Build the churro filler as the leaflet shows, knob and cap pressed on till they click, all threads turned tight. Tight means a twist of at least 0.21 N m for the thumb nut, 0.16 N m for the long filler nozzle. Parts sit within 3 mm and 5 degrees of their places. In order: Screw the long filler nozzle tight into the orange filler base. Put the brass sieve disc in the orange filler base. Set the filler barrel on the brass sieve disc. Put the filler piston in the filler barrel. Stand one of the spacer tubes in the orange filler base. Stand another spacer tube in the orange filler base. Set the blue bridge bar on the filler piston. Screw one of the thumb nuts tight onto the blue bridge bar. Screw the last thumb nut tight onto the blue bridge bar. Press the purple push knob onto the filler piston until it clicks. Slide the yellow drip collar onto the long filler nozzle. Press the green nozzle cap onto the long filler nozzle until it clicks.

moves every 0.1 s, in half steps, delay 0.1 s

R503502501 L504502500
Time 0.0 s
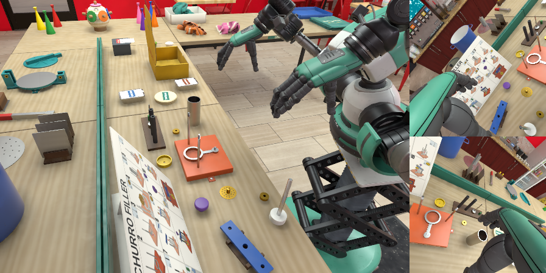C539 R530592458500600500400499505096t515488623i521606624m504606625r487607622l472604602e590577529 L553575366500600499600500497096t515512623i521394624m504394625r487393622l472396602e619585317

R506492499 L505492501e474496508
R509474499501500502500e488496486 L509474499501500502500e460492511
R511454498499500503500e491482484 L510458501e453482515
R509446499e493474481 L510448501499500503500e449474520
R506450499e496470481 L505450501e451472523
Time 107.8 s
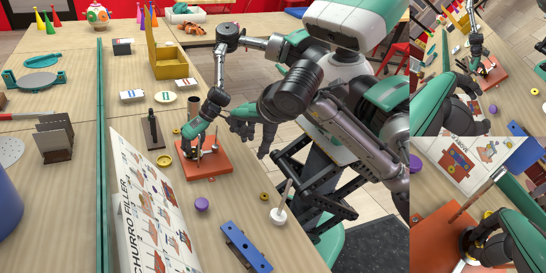C539 R494663430500600501414501450005t515535625i524555625m506555625r490542556l478541551e530590526 L530595360501600500534500406045t515483624i523423625m506423625r490460566l479461559e607591323

Rt500497500i500503500m500503500
R504502502t500494500i500508500m500508500r500500503l500499501
Rt500493500i500509500r500499504l501498505
Rt500494500i500506500r500497505
R503500501t500499500i500501500m501504500r500499505l500499503
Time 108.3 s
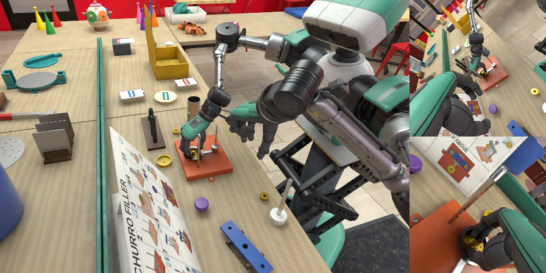C539 R495663430500600501413501450020t515528624i524564625m506562625r490541560l479540554e530590526 L530595360501600500534500406045t515483624i523423625m506423625r490460566l479461559e607591323

R501490502t500501500m501504501r500500504l500500502
R503472501r500501503l500500502
R504442502t500502500m500501500r500500502e498474489
R504414502m500499500r500500502l500500502
R502394508500496500500
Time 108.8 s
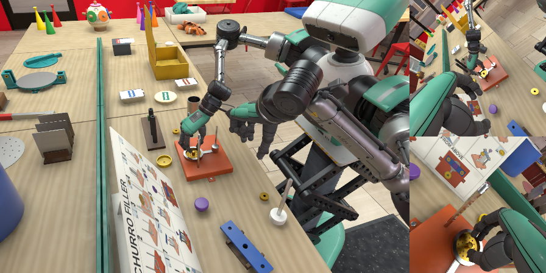C539 R494655431500600501413500450020t515529624i524564625m507565625r490540565l478539558e531587527 L530595360501600500534500406045t515483624i523423625m506423625r490460566l479461559e607591323

R504384514502490499500
R504384530502478499500l501500501e519468526
R501392546500464500500t500497500i500502500m500502500e527478540 Le475502510
R499418567499448498500t500492500i500508500m500508500
R500448583501434497500t500487500i500513500m500513500
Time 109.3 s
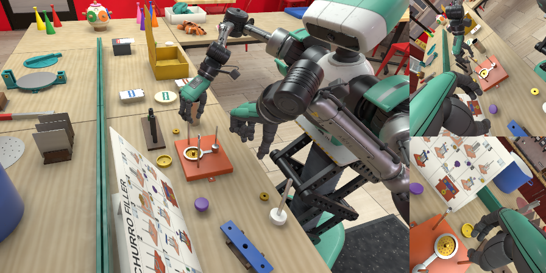C539 R494626438499600501425500434022t515528624i524565625m507566625r490540566l479539559e537578536 L530595360501600500534500406045t515483624i523423625m506423625r490460566l479461559e607591323

R497478592499424498500t500483500i500517500m500516500
R498500593499420498500t500482500i500517500m500517500
R498512593499418498500i500512500
R498516593499418498500
R498520593499418498500
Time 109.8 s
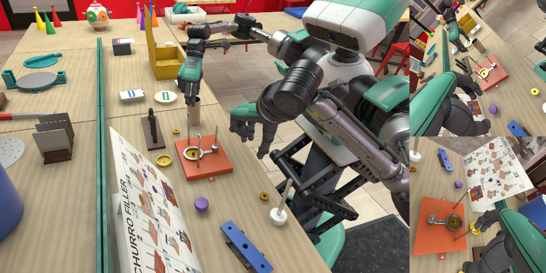C539 R493622461499600501483501401067t515506625i524588625m507588626r490540566l479539560e549585551 L530595360501600500534500406045t515483624i523423625m506423625r490460566l479461559e606591323

R498522593501418497500e476504479
R498526593501422497500
R499530591501426497500
R501542578501436497500
R501550562502450499500
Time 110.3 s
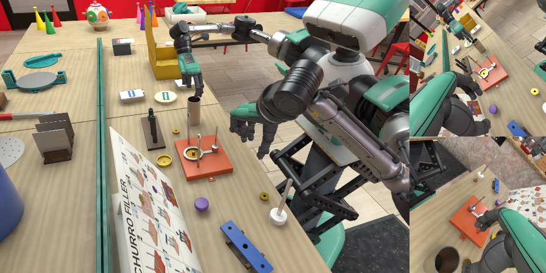C539 R492628484499600499549499413069t515505624i524589625m507589626r490540566l479539560e549588552 L530595360501600500534500406045t515483624i523423625m506423625r490460566l479461559e607591323

R502550540503470498500
R504542519
R506526506
R504512502
R504504502501500502500
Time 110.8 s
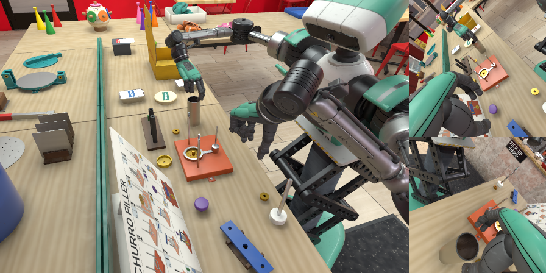C539 R492637490501600500564499423069t515505624i524589625m507589626r490540566l479539560e548591551 L530595360501600500534500406045t515483624i523423625m506423625r490460566l479461559e607591323

hold
hold
R504508502
R505518504
R506530503
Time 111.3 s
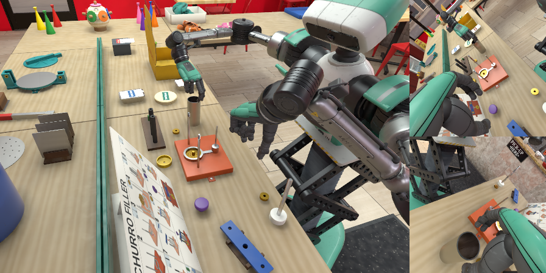C539 R492638491500600500564500423069t515505624i524589625m507589626r490540566l479539560e548591551 L530595360501600500534500406045t515483624i523423625m506423625r490460566l479461559e607591323

R505536501
R505534501
R503526501t500504500i500497500m500497500
R503514501500498500500t500506500i500495500m500495500
Ri500495500m500495500
